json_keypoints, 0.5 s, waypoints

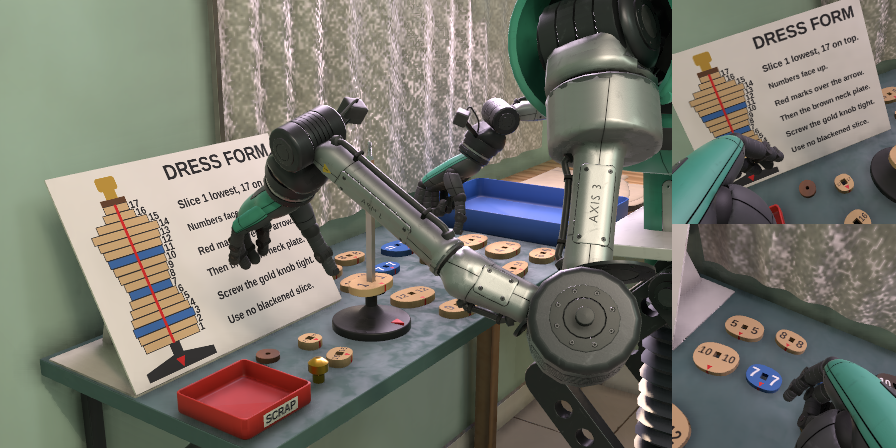R 459 -165 85, -17 37 -91, 98 4 -17, 45, tips 15 6 125, 15 88 126, 6 44 74, -10 41 66, -21 39 59. L 372 312 173, 1 -39 -92, -100 -1 0, 96, tips 15 12 123, 21 -106 124, 4 -106 125, -13 -107 122, -28 -104 102. Camera -295 1054 496, 60 -75 -27, -78 -62 -2
{"right": {"points": [479.8, -208.7, 194.9, 427.1, -166.0, 90.7, 491.2, -163.3, 79.7], "thumb": [14.9, 5.7, 124.6], "index": [14.8, 87.8, 125.6], "middle": [6.2, 43.7, 73.8], "ring": [-10.2, 40.8, 65.6], "little": [-21.3, 39.4, 59.3]}, "left": {"points": [371.6, 358.2, 283.6, 314.2, 311.4, 172.8, 430.2, 312.4, 173.1], "thumb": [15.1, 12.0, 123.1], "index": [21.1, -105.7, 124.2], "middle": [4.0, -106.2, 125.3], "ring": [-12.5, -106.9, 121.5], "little": [-28.1, -104.4, 102.2]}}

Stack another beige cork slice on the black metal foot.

{"right": {"points": [495.3, -355.8, 166.2, 458.5, -324.8, 51.6, 523.6, -321.6, 50.1], "thumb": [14.8, 5.8, 124.6], "index": [14.9, 88.0, 125.6], "middle": [6.2, 43.7, 73.9], "ring": [-10.2, 39.8, 66.5], "little": [-21.0, 39.4, 59.4]}, "left": {"points": [371.5, 358.2, 283.7, 314.2, 311.5, 172.9, 430.2, 312.5, 173.1]}}
